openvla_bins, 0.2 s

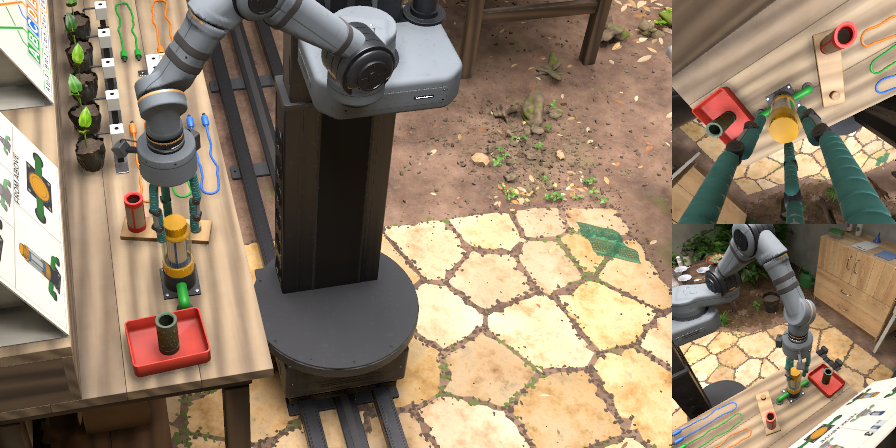R -298 0 1861, -4 70 71, -44 -65 62, 58. Base. Camera 1494, 5 -70 -71

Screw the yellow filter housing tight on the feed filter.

129 119 119 128 122 122 180 128 128 128
